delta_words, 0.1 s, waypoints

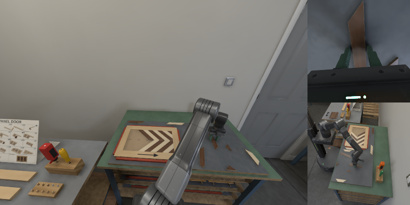R 499 684 620, 0 100 0, 99 0 -12, 39. Base. Camera 1517, 0 47 88, 100 0 0

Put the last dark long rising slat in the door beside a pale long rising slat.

R up 1 tipaway 0 close 39 B500501500
